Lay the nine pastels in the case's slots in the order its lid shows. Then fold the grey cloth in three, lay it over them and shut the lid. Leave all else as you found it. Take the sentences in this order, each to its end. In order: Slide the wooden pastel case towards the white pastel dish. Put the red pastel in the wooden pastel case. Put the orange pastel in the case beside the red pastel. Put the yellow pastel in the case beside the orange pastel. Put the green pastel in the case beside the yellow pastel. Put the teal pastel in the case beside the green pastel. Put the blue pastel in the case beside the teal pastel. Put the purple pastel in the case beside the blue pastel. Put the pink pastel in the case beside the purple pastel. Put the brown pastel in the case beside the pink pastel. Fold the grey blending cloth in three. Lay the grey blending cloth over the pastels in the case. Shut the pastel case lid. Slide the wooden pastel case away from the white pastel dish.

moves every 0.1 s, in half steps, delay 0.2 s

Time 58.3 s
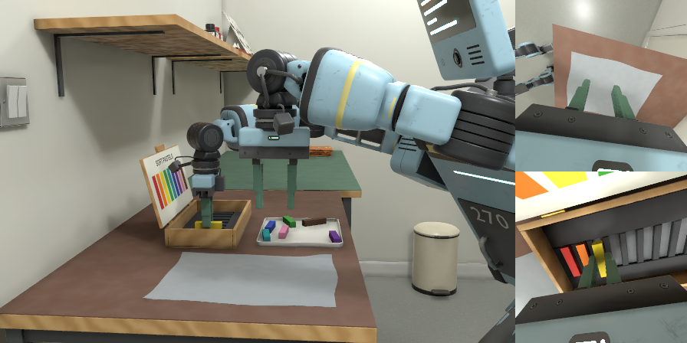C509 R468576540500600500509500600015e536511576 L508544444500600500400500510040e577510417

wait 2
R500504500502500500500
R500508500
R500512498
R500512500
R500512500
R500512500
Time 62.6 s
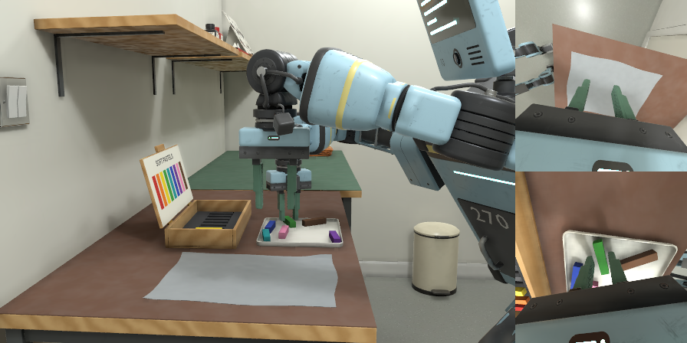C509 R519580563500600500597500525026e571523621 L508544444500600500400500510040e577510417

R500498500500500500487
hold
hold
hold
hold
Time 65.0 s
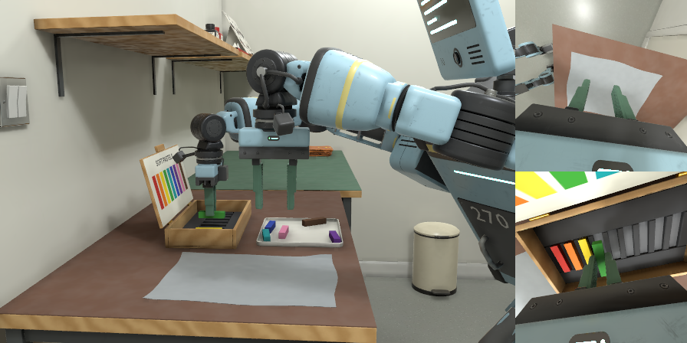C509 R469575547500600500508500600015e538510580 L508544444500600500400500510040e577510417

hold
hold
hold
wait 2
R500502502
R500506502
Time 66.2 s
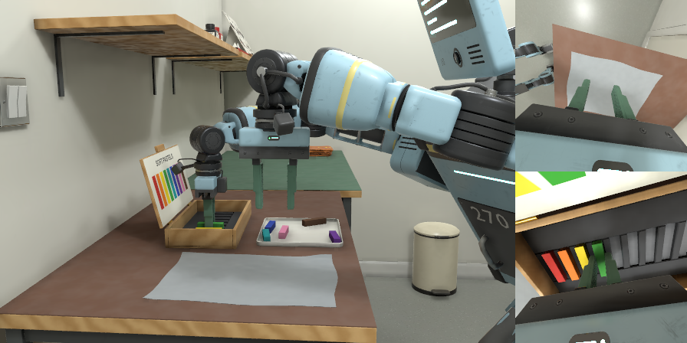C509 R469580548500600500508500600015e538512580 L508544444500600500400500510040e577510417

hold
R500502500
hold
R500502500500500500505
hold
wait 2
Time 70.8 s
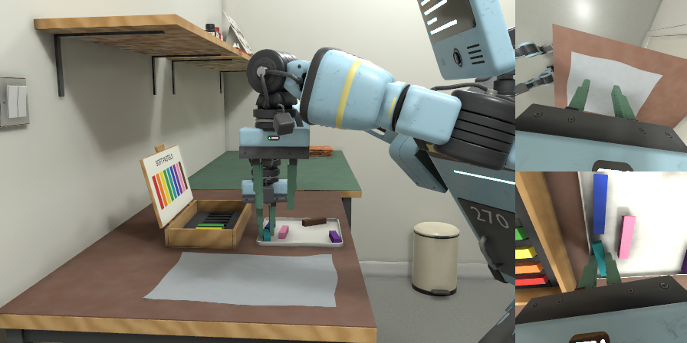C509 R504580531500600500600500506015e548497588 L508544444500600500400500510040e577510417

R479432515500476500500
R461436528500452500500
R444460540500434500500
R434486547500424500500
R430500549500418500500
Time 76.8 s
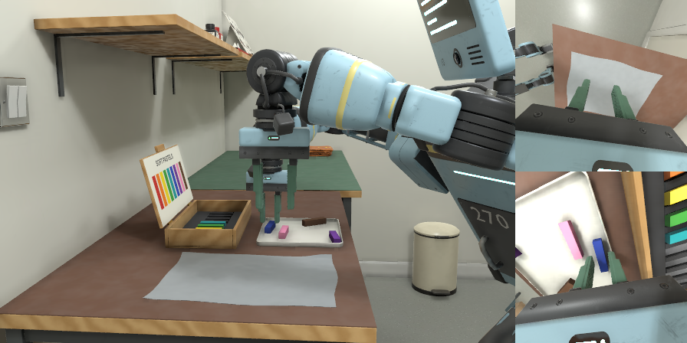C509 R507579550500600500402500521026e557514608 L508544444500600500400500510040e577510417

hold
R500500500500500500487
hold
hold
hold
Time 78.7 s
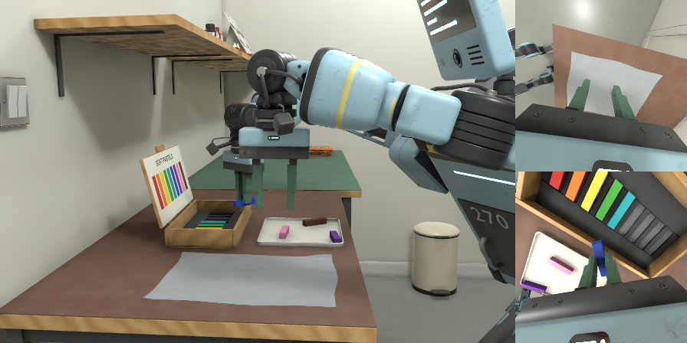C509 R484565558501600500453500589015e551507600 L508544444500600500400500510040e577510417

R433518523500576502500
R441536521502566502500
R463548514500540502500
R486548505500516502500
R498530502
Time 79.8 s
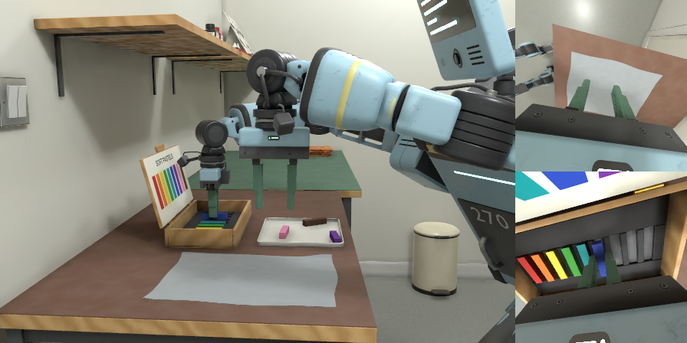C509 R470576563500600500508500600015e542510588 L508544444500600500400500510040e577510417

R502504500
R502510500
R502512500
R502512500
R500512500
R500512500
hold
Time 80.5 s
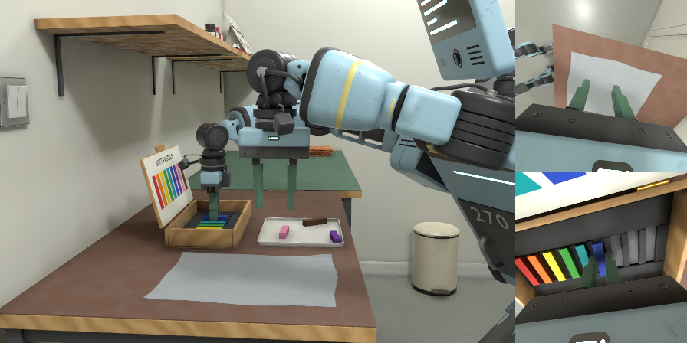C509 R470579563500600500508500600016e542511589 L508544444500600500400500510040e577510417

hold
hold
R500500500
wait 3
R500500500500500500505
hold
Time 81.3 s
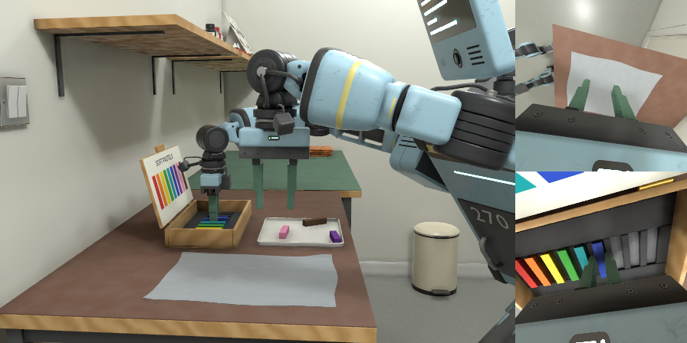C509 R470579563500600500508500600015e542512589 L508544444500600500400500510040e577510417

hold
hold
R500474500
R506450496500496500500
R531436483500480500500
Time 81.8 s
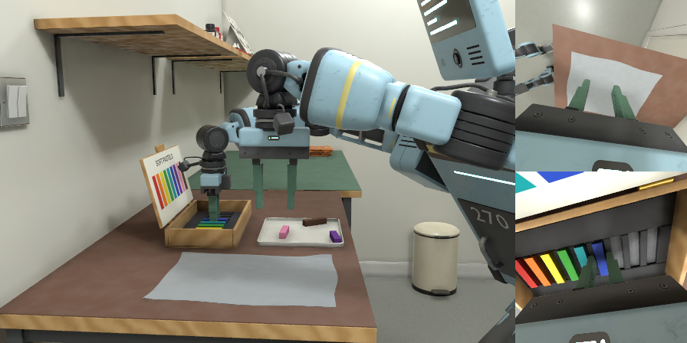C509 R470577563500600500508500600020e542511589 L508544444500600500400500510040e577510417

R559438471500462500503
R588460454500444500500
R609486443500430500500
R617500439500424498500
R619502437500422498500
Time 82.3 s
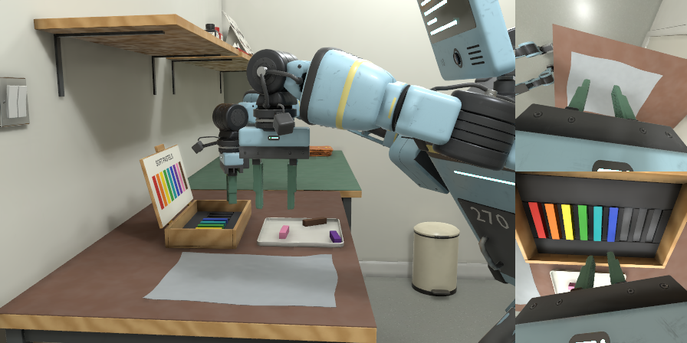C509 R492565552499600500461500592023e551505599 L508544444500600500400500510040e577510417

R619502437500422498500
R619500439500424498500
R619500439500424498500e508502508
R619502439500422498503
R615508441500424498500
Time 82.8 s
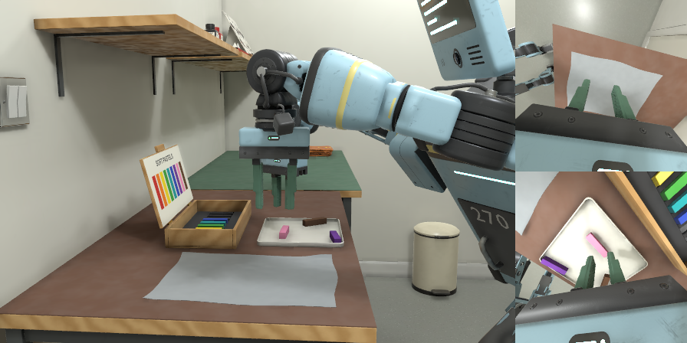C509 R524565535499600501409499542023e557505605 L508544444500600500400500510040e577510417

R605514445498432498500
R576532461498452496500
R541546478500472496500
R516534491
R504512496
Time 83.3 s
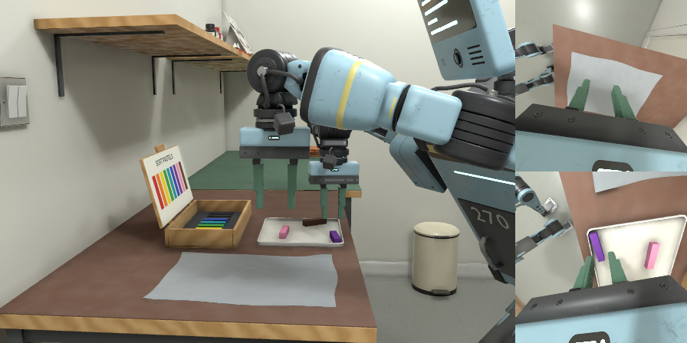C509 R544573525500600501400500497026e554502600 L508544444500600500400500510040e577510417

R500502500498500500500
R500500500
hold
hold
hold
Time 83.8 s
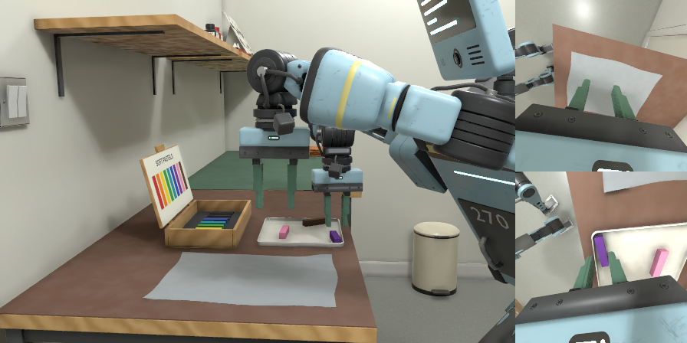C509 R545573525500600500400500497026e554503600 L508544444500600500400500510040e577510417

R498516498
R496530498
R498534498
R500528498
R500516500e494512500
hold
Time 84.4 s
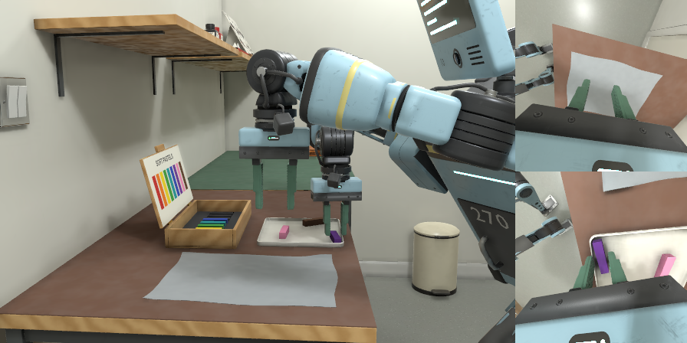C509 R544580524500600500400500497026e552504599 L508544444500600500400500510040e577510417

hold
R500500500500500500487
hold
hold
hold
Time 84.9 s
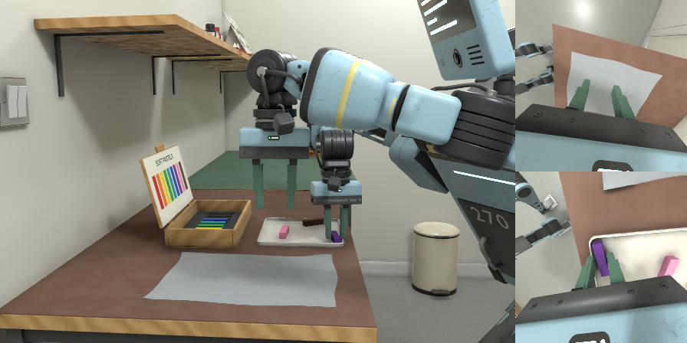C509 R544580525500600500400500497016e551506599 L508544444500600500400500510040e577510417

hold
R498500500500500500497
hold
R500500500
hold
R500496500
R500472500
R496446502500502500500
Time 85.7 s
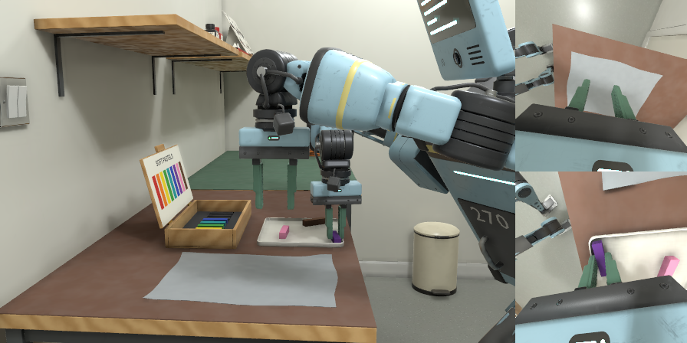C509 R544579525500600500400500497015e551505599 L508544444500600500400500510040e577510417

R475432515500516500500
R449434532500534500500
R422460548500550500500
R403488560502564500500
R395500565502570500500e505522516
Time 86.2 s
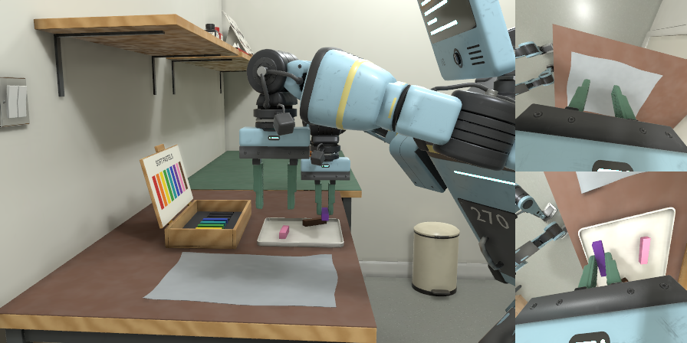C509 R534565531500600499402500520015e557503605 L508544444500600500400500510040e577510417

R393500567500570500500e500522510
R393502569500570500500
R393502569502572502500
R395502567504570502500
R393502567502570502500
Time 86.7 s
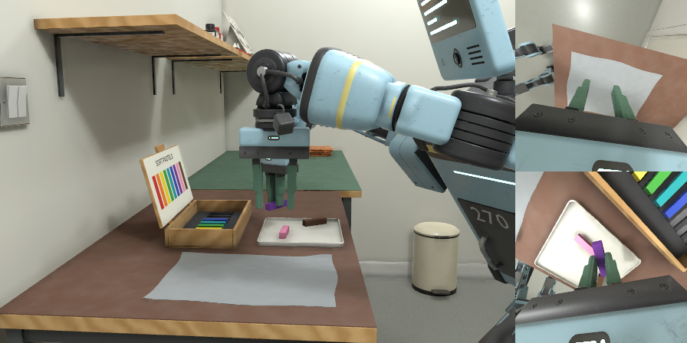C509 R505565549501600499436501577015e557507606 L508544444500600500400500510040e577510417

R391502567502570502500
R393504567502570502500
R407520558502562502500
R426538547502548502500
R455548526502528502500
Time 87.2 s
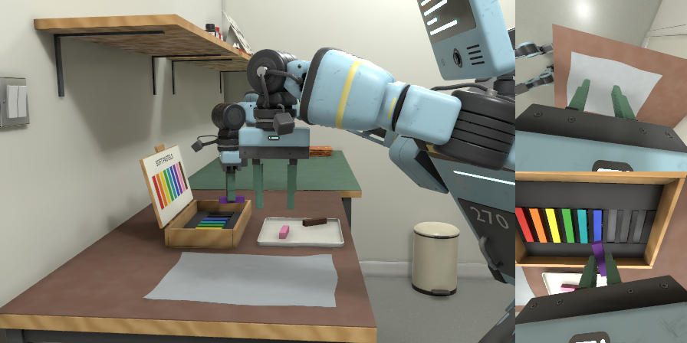C509 R475568568501600500500500600015e548507596 L508544444500600500400500510040e577510417

R482550509502512502500
R496532502
R498512500
hold
hold
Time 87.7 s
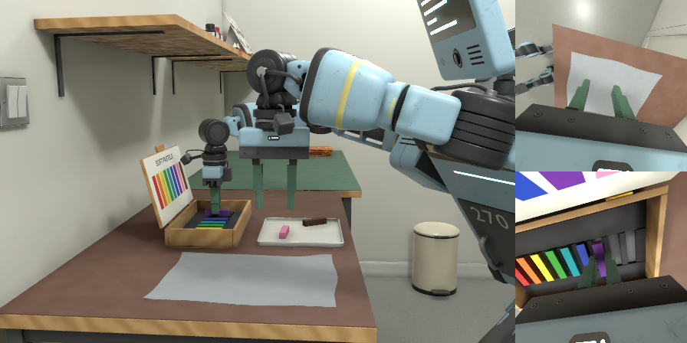C509 R471576570500600500509500600015e544511592 L508544444500600500400500510040e577510417

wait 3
R502504498498500500500
R502508498
R500512500
R500512500
R500512500
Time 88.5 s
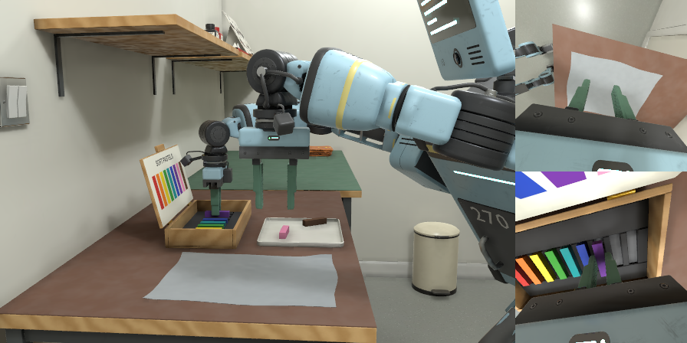C509 R471577570500600500509500600015e544511592 L508544444500600500400500510040e577510417

R500512500
hold
R500504500
hold
hold
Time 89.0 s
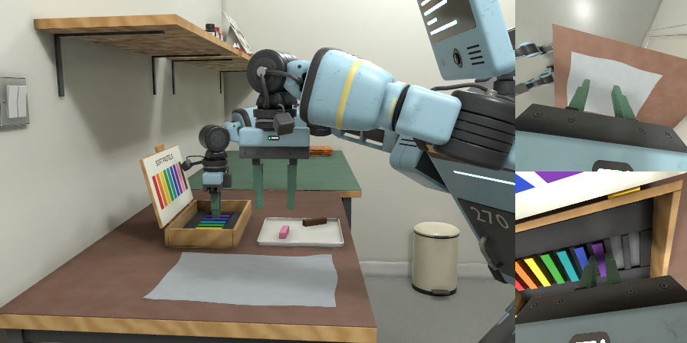C509 R471580570500600500509500600015e544512592 L508544444500600500400500510040e577510417

R500500500500500500505
hold
hold
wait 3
R500476500
R504450498500496500500
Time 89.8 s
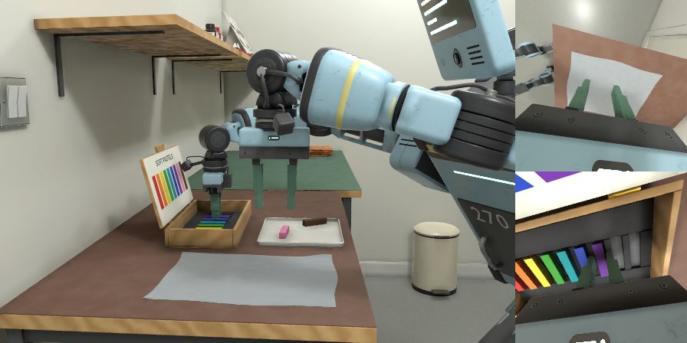C509 R471580570500600500509500600020e544512592 L508544444500600500400500510040e577510417

R521434483500480500500
R542434468500460500503
R562456455500440500500
R577484443500426500500
R583498438500418498500e526508535
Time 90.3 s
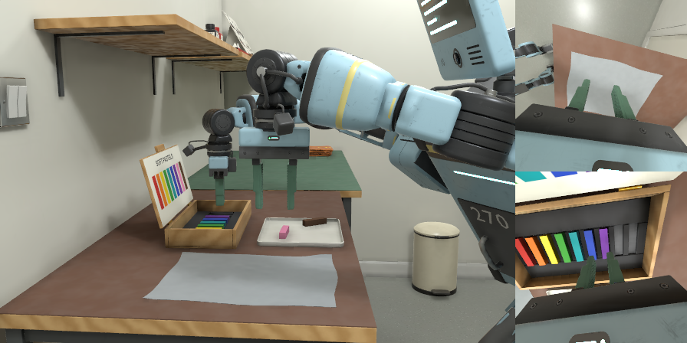C509 R477566565500600500487500599023e549506597 L508544444500600500400500510040e577510417

R585500436500418498500e521508527
R585502436498418498500e517504521
R585502436498418498503e511502513
R583508438500420500500
R577518441500426500500
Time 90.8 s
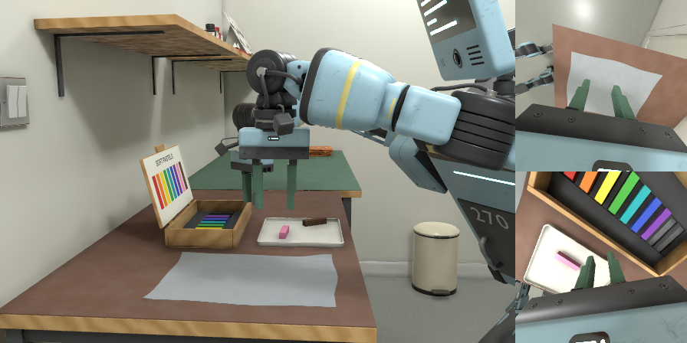C509 R500565549500600500422500562023e555507604 L508544444500600500400500510040e577510417

R554532458498448498500
R529544479498472498500
R510532492
R502512498500498498500
hold
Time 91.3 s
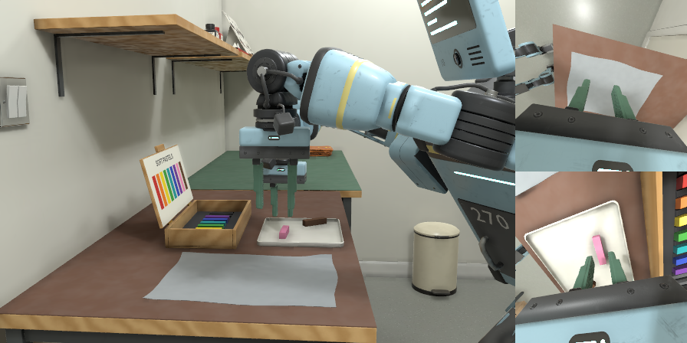C509 R515573538500600499402500517026e555508604 L508544444500600500400500510040e577510417

R500500500500500500500
hold
hold
hold
R500516500500502500500
R500532502500504500500
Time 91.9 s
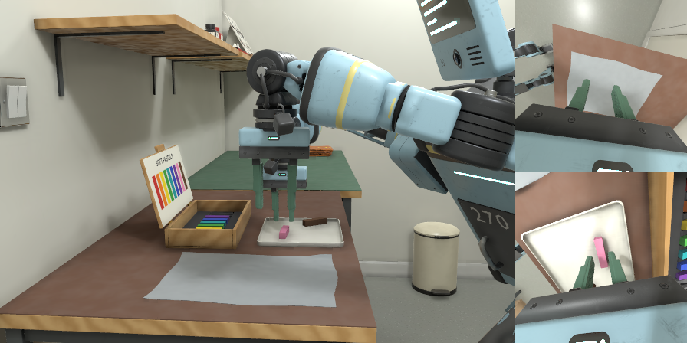C509 R515573538500600500401500517026e554508604 L508544444500600500400500510040e577510417

R500538502
R502532500
R500516498
R500504500
hold
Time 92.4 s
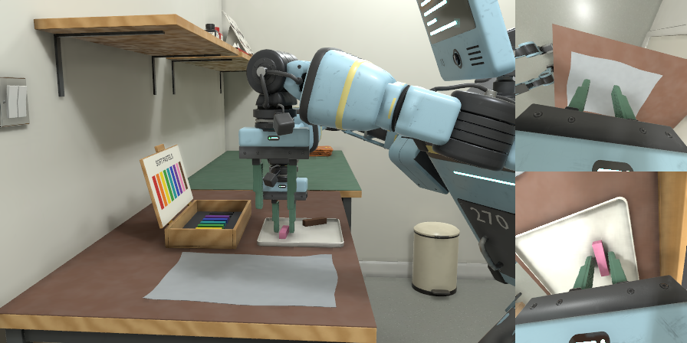C509 R515581538500600500402500519026e553510603 L508544444500600500400500510040e577510417

R500500500500500500487
R500500500
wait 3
R500500500500500500497
hold
hold
R500472500
R494442504500504500500
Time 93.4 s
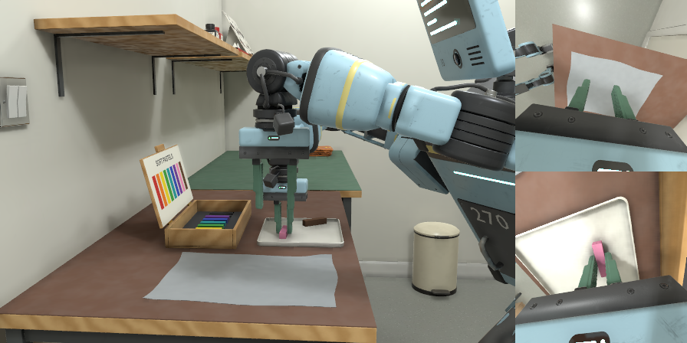C509 R515581538500600500402500519015e553510604 L508544444500600500400500510040e577510417

R475428523500524500500e512488507
R454432544502546500500e512492509
R431460563500566500500
R416488576500580500500
R410500584502586500500
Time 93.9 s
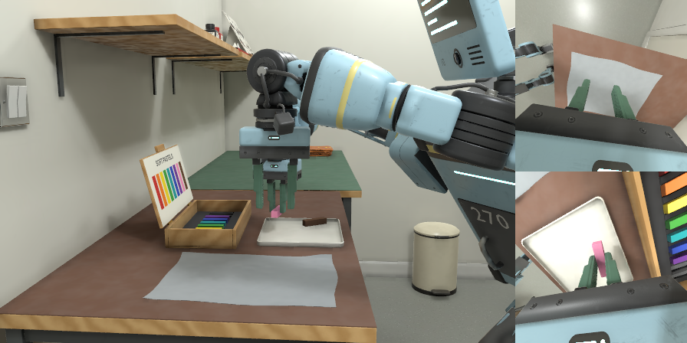C509 R505565547500600500413500549015e556507605 L508544444500600500400500510040e577510417

R412500584502586500500
R412500584502588502500
R412504582502586502500
R419520574502578502500
R431538563502564502500
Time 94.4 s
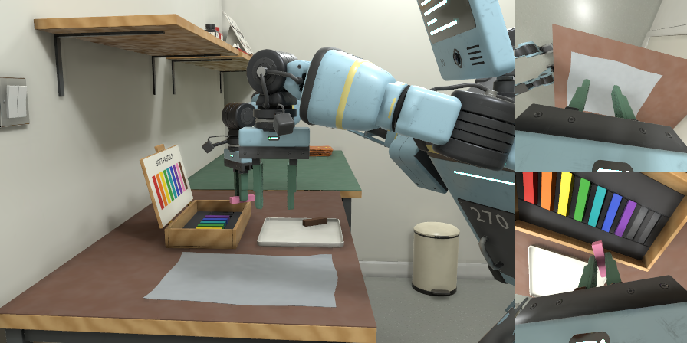C509 R484565567500600500469500595015e552507601 L508544444500600500400500510040e577510417

R460550536500538502500
R485552513500516500500
R496534504
hold
hold
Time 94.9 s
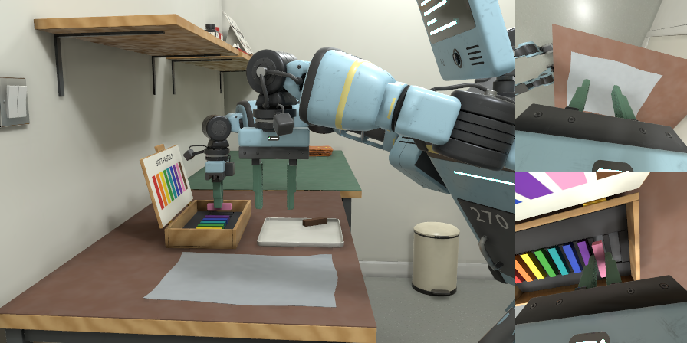C509 R471576578501600500510500600015e546512595 L508544444500600500400500510040e577510417

hold
hold
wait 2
R500504498
R500510498500498502500
R500514498
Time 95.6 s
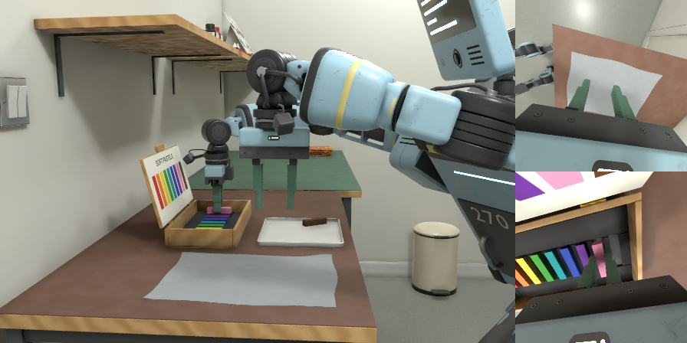C509 R471576578500600500509500600015e546512595 L508544444500600500400500510040e577510417

R500512500
R500512500
R500512500
R500508500
hold
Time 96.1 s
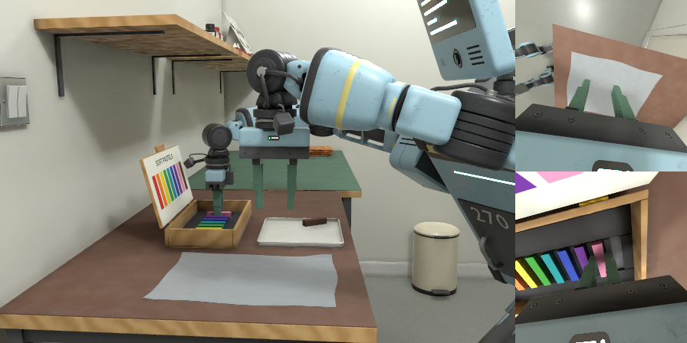C509 R471580578499600500508500600015e546513596 L508544444500600500400500510040e577510417

hold
R500500500500500500505
hold
hold
hold
hold
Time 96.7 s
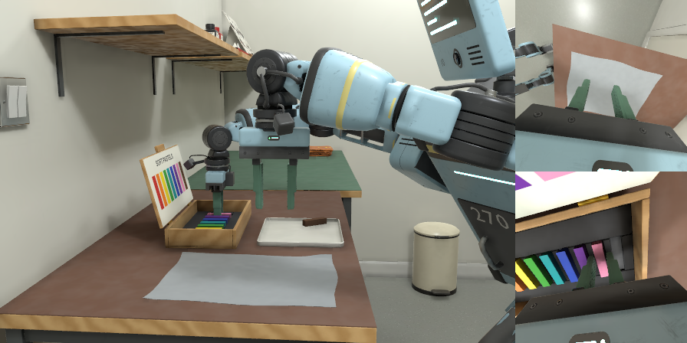C509 R471580578499600500508500600020e546513596 L508544444500600500400500510040e577510417

hold
R500474500
R504448498
R530432491500494500500
R559434485500486500503
R587458478500480500500e557498563
R607488471500476498500e563522571
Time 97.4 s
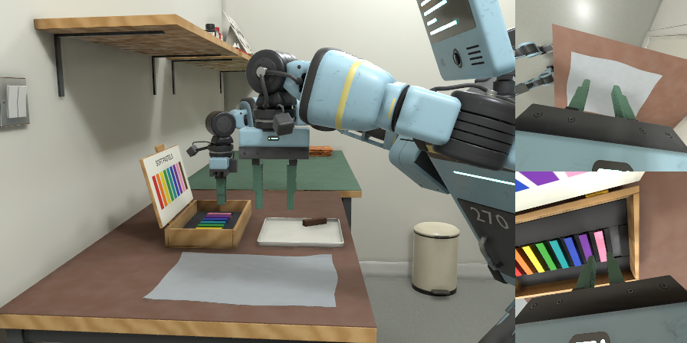C509 R480566575499600500501500600023e552508601 L508544444500600500400500510040e577510417

R618502467500474498500
R624502466500472498500
R628502466500470498500
R628502466498470498503
R626506468498472498500
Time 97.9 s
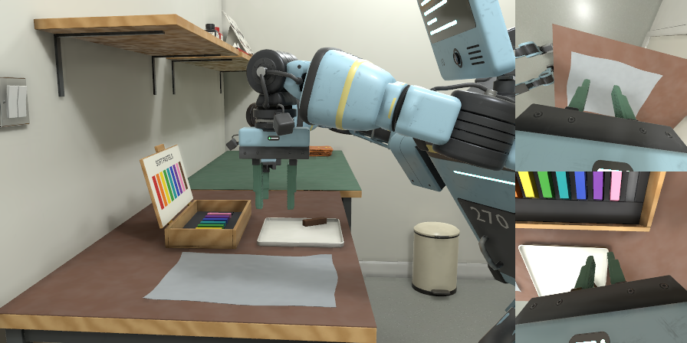C509 R513565567498600501475499597023e568518619 L508544444500600500400500510040e577510417

R620514469500474498500
R587530478500480498500
R547546486500488496500
R520540493
hold
